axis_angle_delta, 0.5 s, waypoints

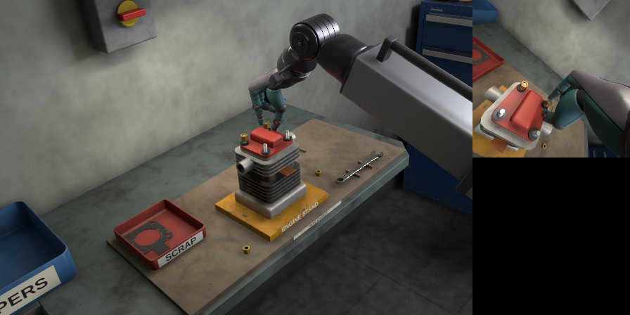R 786 194 200, 3 1 -100, 97 24 3, 7, tips 14 29 122, 15 67 123, 6 36 86, -8 32 78, -18 32 70. Base. Camera 30 644 658, 77 -37 -52, -49 -86 -11

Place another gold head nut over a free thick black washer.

position: -0.3 -6.0 -0.9; gripper: 0.8; thumb: 0.0 0.0 0.0; index: 0.0 -0.1 0.0; middle: 0.0 0.0 0.0; ring: 0.0 0.0 -0.1; little: 0.0 0.1 0.1
base: 0.0 0.0 0.0
